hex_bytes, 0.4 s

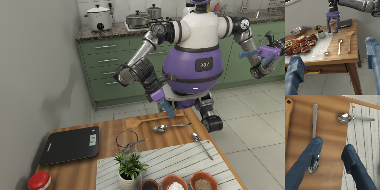R 88 441 548, 51 86 -10, 5 -15 -99, 34. L 486 318 753, -91 7 -40, -40 5 91, 100. Camera 1321, -3 55 84, 100 6 0

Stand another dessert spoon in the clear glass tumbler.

83C689ABFA35692717A8F800800800800800800000
